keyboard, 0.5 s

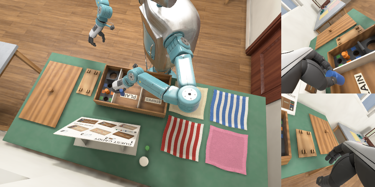R -324 850 727, 0 100 0, -90 0 -44, 50, tips 15 15 124, 21 79 126, 4 79 126. L -158 874 376, 0 100 0, 99 0 11, 15, tips 16 -30 124, 20 -61 125, 4 -60 125. Base. Camera 1063, -4 93 37, 100 4 0

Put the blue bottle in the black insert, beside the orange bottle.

L> a67 w62 e5 x15
